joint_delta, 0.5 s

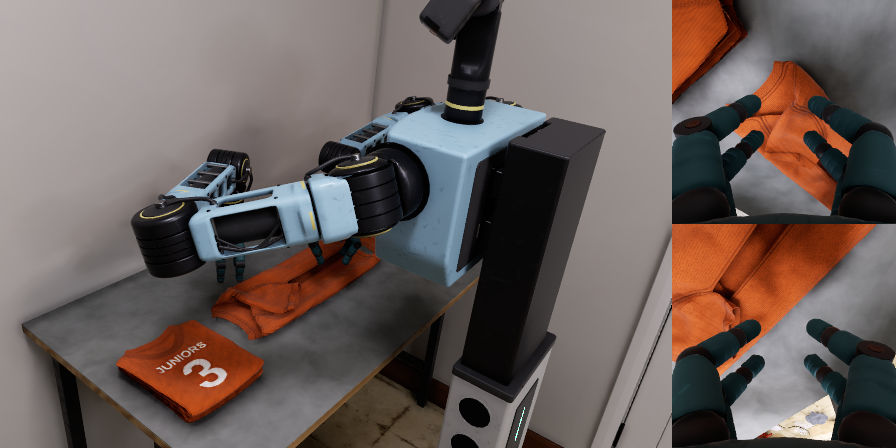R joints 77 29 -96 124 -106 87 51, 315 -39 112, 0 0 -100, -71 -71 0, 38, tips 18 -27 131, 19 27 131, -19 27 131, -19 -27 131. L joints 69 46 -81 110 -106 89 24, 432 156 112, 0 0 -100, 77 -63 0, 39, tips 18 28 131, 19 -27 131, -19 -27 131, -19 27 131. Torso joints 730. Base. Camera -325 861 747, 52 -73 -45, -79 -61 8

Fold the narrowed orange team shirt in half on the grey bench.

R501371490415503496369499t500500500i500500500m500500500r500499500 L514467486436501486272501t500501500i500500499m500500500r500500500 B500500500
